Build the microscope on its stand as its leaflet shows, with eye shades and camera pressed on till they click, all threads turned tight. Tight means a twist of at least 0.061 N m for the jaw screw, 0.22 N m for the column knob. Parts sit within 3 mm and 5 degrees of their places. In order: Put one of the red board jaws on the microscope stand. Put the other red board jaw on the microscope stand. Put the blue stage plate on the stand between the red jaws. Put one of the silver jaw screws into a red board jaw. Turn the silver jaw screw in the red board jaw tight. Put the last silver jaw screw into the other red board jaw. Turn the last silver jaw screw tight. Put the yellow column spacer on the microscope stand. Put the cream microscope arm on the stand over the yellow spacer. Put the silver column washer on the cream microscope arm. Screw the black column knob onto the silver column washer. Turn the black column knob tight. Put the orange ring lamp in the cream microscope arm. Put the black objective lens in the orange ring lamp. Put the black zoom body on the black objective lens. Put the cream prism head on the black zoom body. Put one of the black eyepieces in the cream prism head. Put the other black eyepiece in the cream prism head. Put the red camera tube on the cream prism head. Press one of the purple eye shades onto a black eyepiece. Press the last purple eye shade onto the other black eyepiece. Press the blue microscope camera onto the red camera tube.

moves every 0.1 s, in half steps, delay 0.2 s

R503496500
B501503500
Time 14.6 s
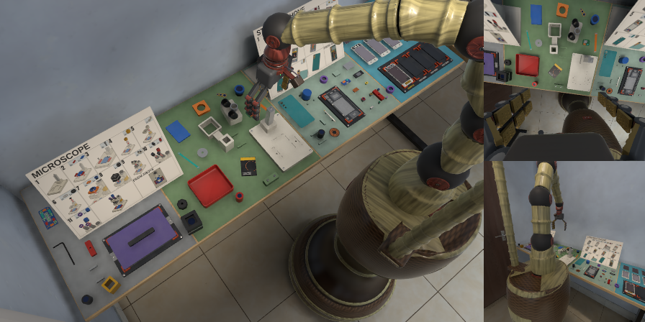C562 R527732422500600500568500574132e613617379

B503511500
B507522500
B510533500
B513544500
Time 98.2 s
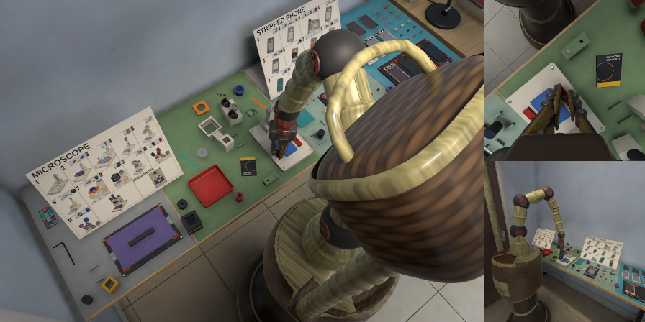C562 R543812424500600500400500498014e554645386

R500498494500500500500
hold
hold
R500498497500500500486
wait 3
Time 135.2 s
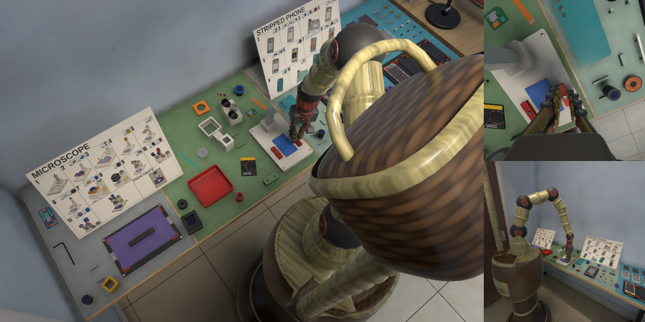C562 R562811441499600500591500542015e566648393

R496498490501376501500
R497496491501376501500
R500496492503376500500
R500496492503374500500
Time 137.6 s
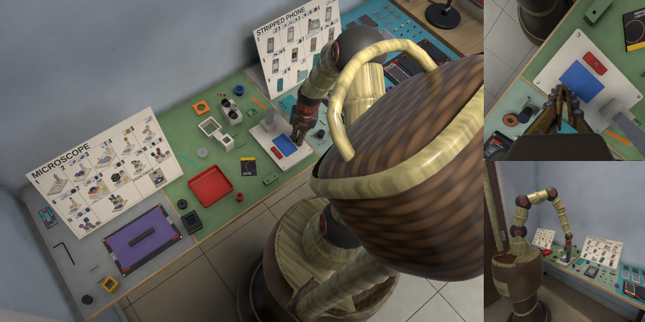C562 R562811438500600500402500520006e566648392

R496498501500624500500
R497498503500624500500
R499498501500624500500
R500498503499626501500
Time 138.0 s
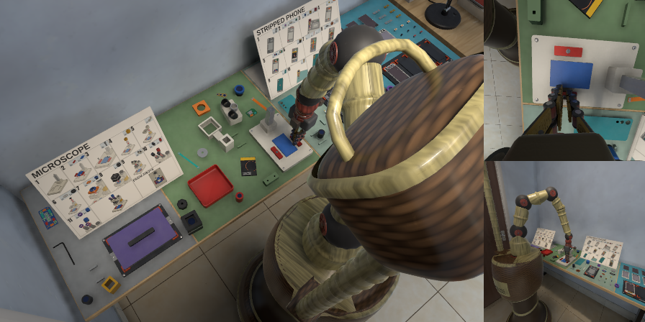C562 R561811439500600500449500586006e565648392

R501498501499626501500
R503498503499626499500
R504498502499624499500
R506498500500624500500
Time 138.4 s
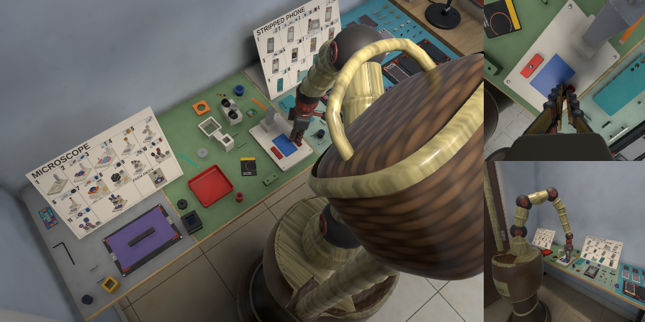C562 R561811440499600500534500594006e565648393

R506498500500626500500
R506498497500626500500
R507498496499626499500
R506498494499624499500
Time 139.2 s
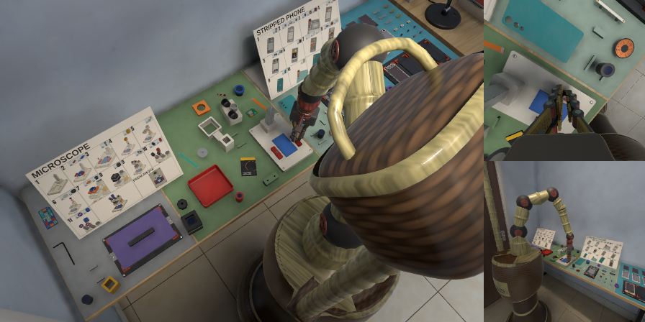C562 R563812441500600501585501448006e567648393

R502498490497626500500
R500498489499624499500
R499498490500624500500
R497498489500624500500
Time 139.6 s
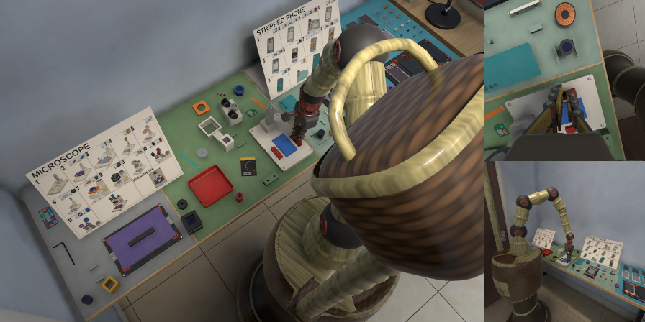C562 R564812440499600500524500403006e567648393

R496498490499624499500
R495498491497626500500
R496498493499618501500
R497498494500576500500
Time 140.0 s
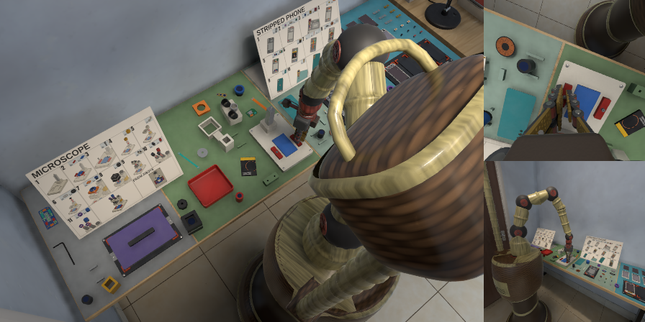C562 R563812438500600500432500427006e567647393

R499498496500530500500
hold
hold
R500498497500500500510
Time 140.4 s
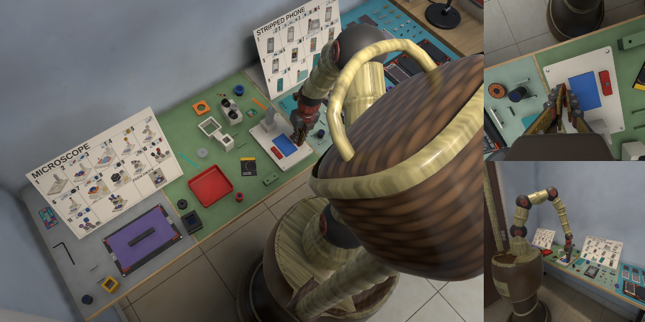C562 R563812438500600500407500464006e566647392

R500498497500500500508
hold
hold
hold
hold
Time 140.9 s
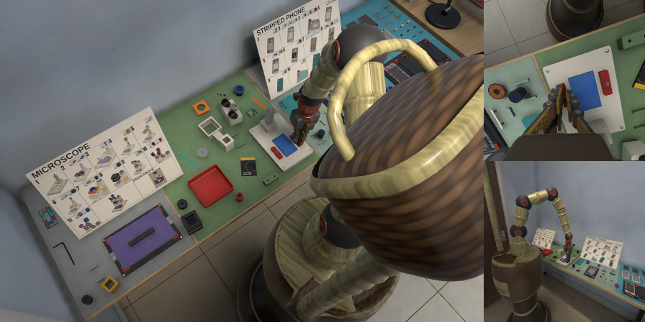C562 R563812438500600500407500464010e566647392

R500498497500492500500
R501498499500450500500
R504496502500404500500
R504496504500380500500
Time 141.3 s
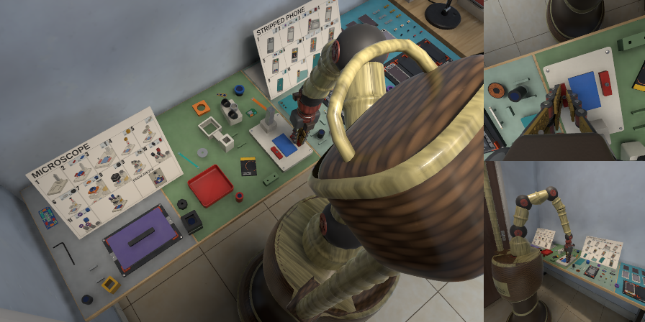C562 R563811438500600500412500452014e567647392

R504496504501374501500
R503496503501374501500
R501496504501376501500
R500496506500376500500
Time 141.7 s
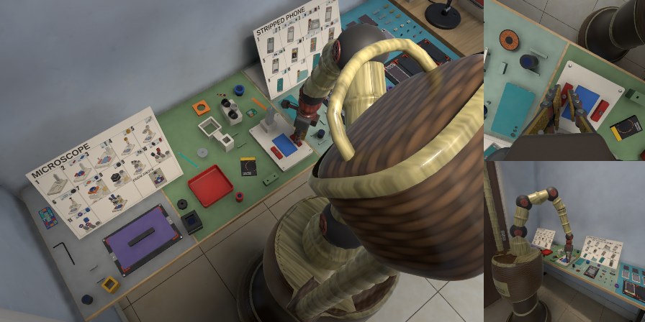C562 R564811439499600500469500405015e567647393

R498496504500376500500
R496496504501374501500
R494496503501374501500
R496498501503376500500
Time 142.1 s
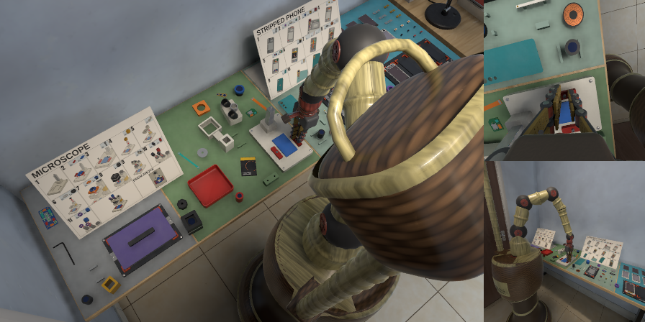C562 R563811440499600500563500422015e567648393

R494498500503376500500
R493496498500374500500
R493496498500374500500
R494496497500376500500
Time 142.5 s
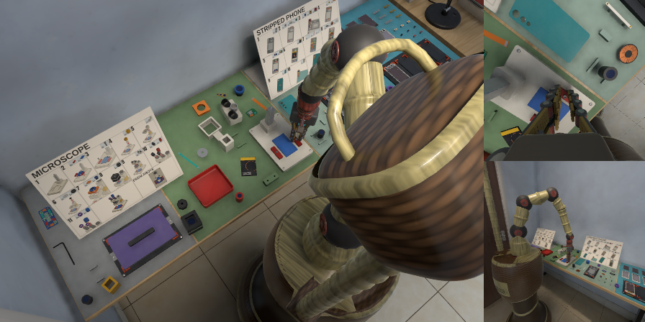C562 R562811441499600500599501488015e566648393

R496498493501376501500
R496496493501376501500
R496496490501376501500
R497496491501374499500
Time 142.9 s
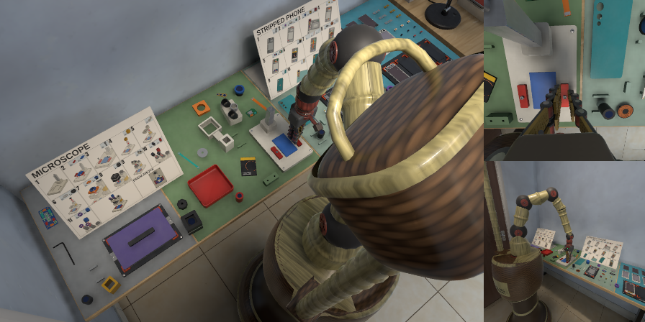C562 R561811440499600500564501577015e566648393

R499496490501374499500
R500496492500374500500
R502496493501376501500
R503498492501376501500
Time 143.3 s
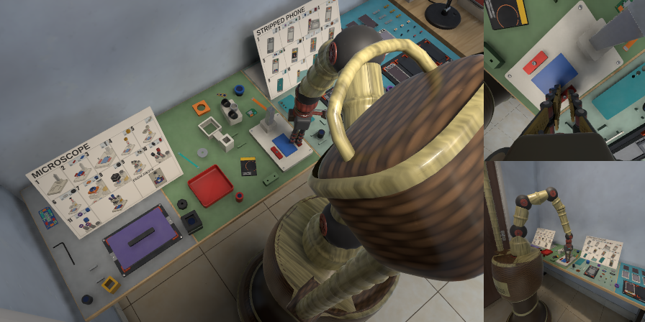C562 R560811439500600500491500600015e565648392

R506498492501376501500
R506498494500374500500
R506498494500382500500
R503500497500424500500
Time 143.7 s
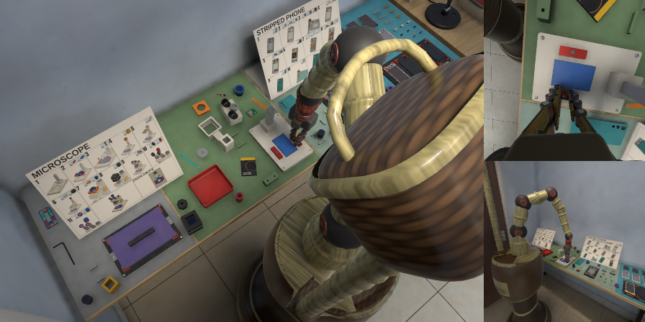C562 R561811438499600500418499557015e566648392

hold
Re497492520
R500498497
hold
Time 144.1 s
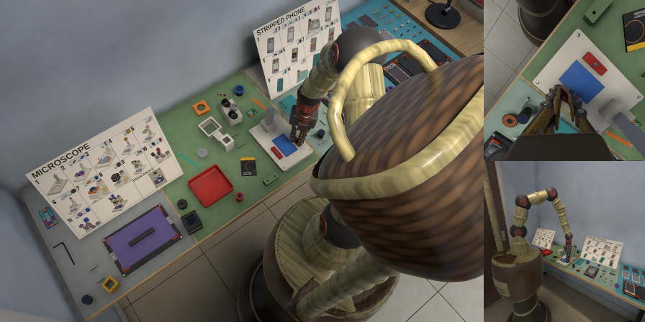C562 R562812438500600500401500515015e566648392

R500498497501500501486
hold
R500498497500500500500
hold
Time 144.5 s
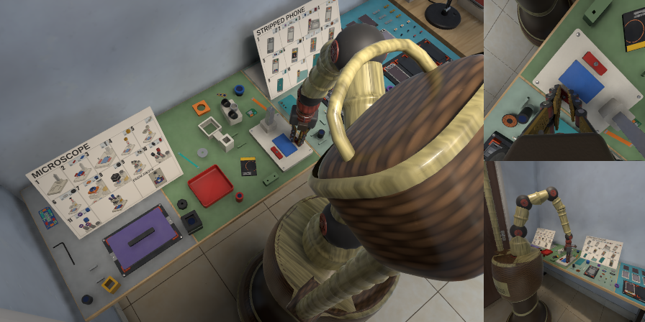C562 R562812438499600500401499515014e566647393

hold
R500496497
hold
hold
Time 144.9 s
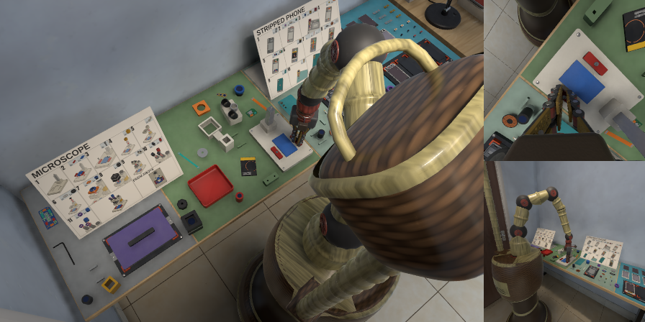C562 R562812438500600500401500515008e566648393

R500496497500508500500
R497496497500548500500
R496496498500594500500
R496496501500620500500
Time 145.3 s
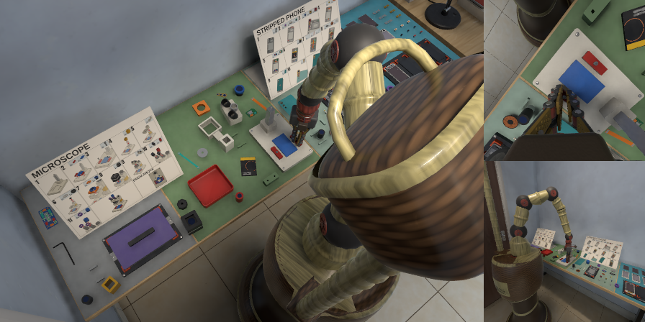C562 R562812438500600500404500528007e566648393

R496496501500624500500
R497496503500624500500
R500496503499624499500
R500496503500626500500
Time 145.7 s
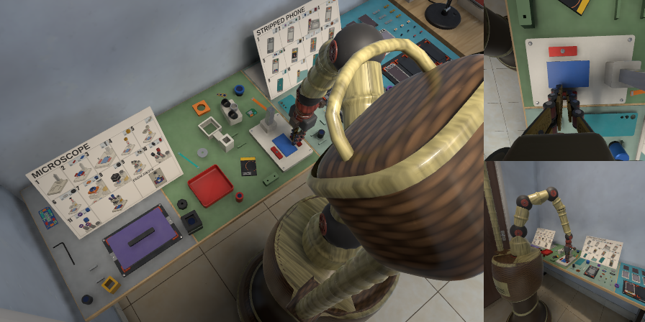C562 R561812439500600500458500591007e565648393

R501496501500626500500
R504496502500626500500
R504496502500626500500
R506496500500626500500
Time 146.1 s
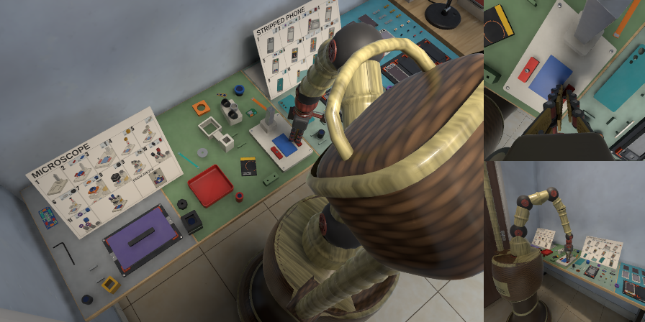C562 R561812440500600500544500590007e565648394

R507496499500626500500
R506496497499624499500
R507496496499624499500
R506496494499626501500
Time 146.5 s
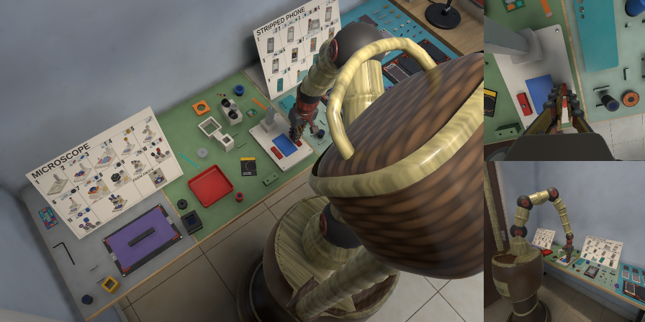C562 R562812441500600500597500522007e566648394

R507496493499626501500
R506496492500626500500
R504496490500626500500
R503496489499626501500
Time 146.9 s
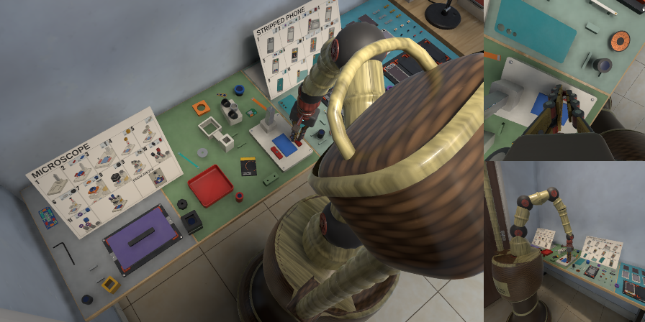C562 R563812441500600500579500439007e567648394

R502496490499626501500
R500496489500626500500
R499496490500626500500
R496496490499624501500
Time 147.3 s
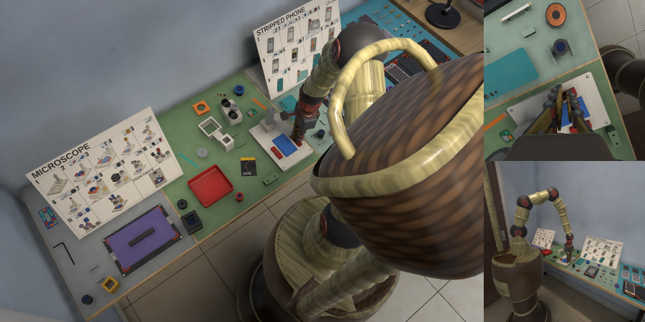C562 R564812440500600500513500401007e567648394

R496496490499624501500
R495496491499626501500
R494496494500618500500
R496496496500576500500
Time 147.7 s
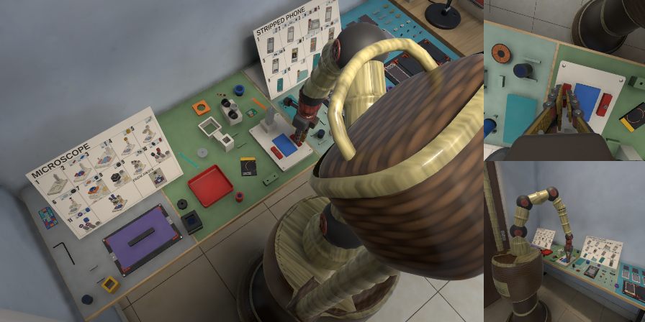C562 R563812438500600500432500427007e567647393

hold
R500496497500506503500
hold
R500496497500500500500
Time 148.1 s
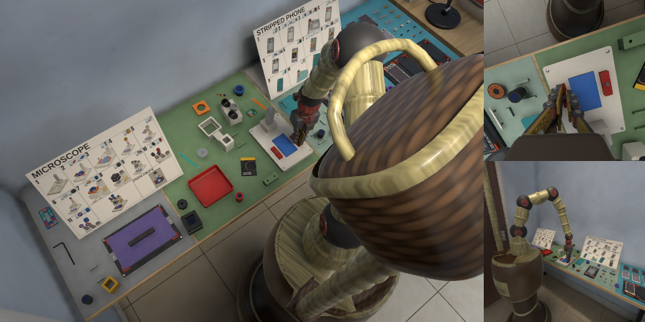C562 R563812438500600500407500464007e566647393

hold
hold
R500496497500500500510
R500496497500500500508
hold
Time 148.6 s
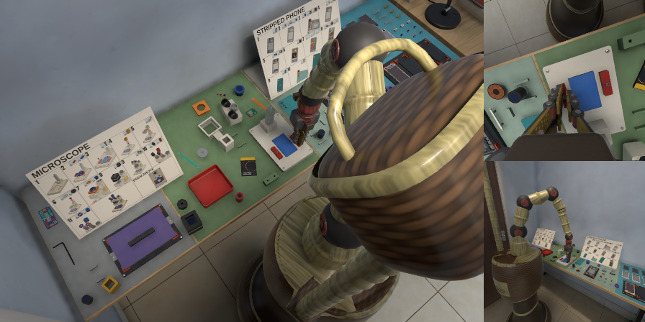C562 R563812438500600500407500464007e566647393

hold
hold
hold
R500498497500492500500
R501496499501450501500
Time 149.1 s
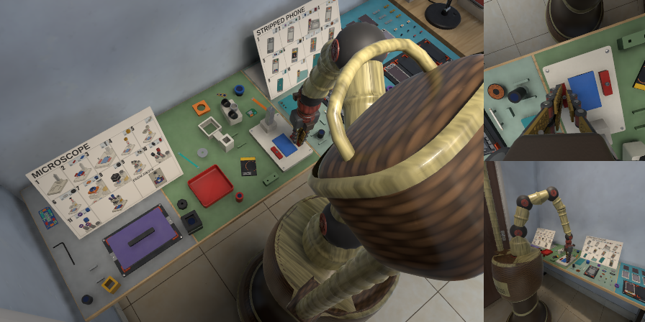C562 R563812438500600500407500464014e566647393

R506496500501406501500
R507496502501380501500
R503496503500376500500
R501496504500376500500
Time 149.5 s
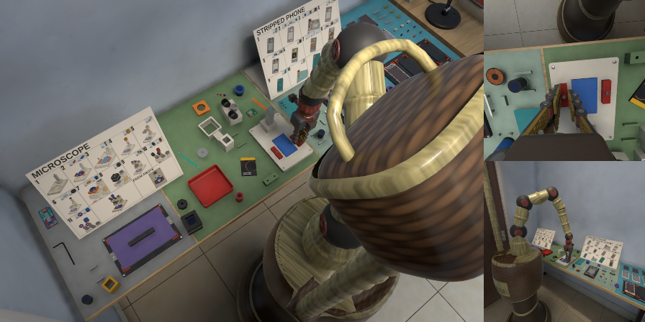C562 R563812438500600500431500428015e567647393

R501496504500374500500
R501496504501374501500
R498496504501374501500
R497496503501376501500
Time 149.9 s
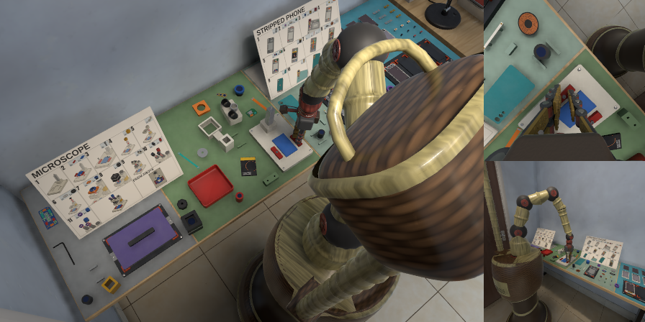C562 R564812439500600499512499401015e567648394

R494496503503376500500
R493498501503376500500
R494498500500374500500
R496498498500374500500
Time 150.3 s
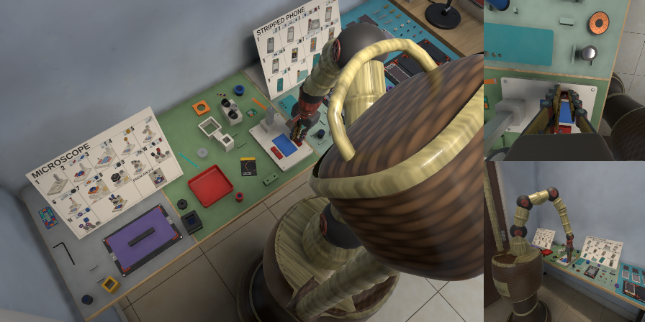C562 R563811440499600500578500438015e567648394

R493496498500376500500
R493496496500376500500
R494496494501376501500
R496496493501374501500
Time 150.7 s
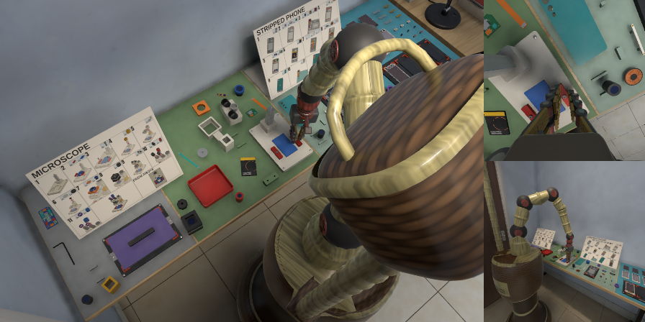C562 R562812441500600500595500532015e566648394

R497496491501374501500
R497498491501376499500
R499498490501376499500
R500496492500374500500
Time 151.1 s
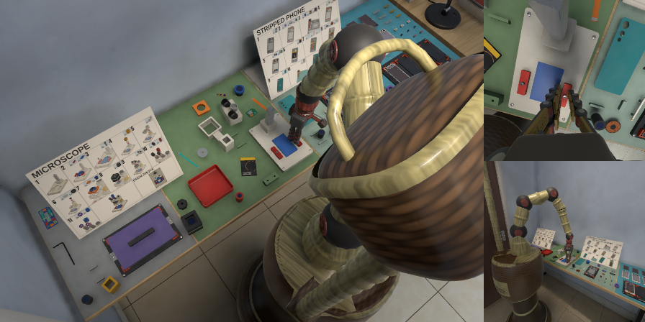C562 R561811440499600500545500589015e566648393

R500496492501374501500
R503496492501376501500
R506496492500376500500
R506498494500376500500
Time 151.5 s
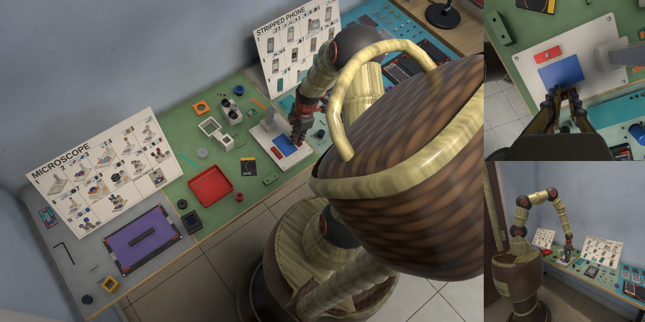C562 R561812438500600500450500586015e565648392

R506500494500384500500
R504500496501424501500
R503500497500468500500
R500498497500494500500
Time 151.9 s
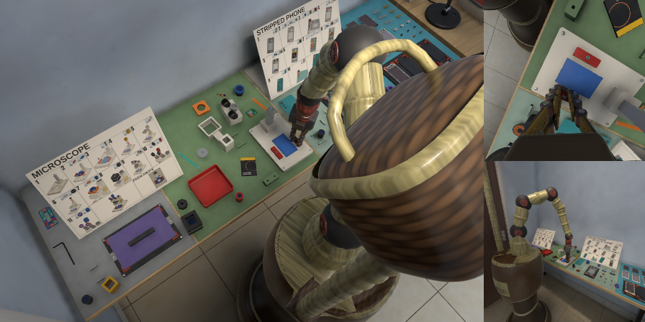C562 R562812438500600500404500529015e566648392

hold
hold
R500498497500502500485
hold
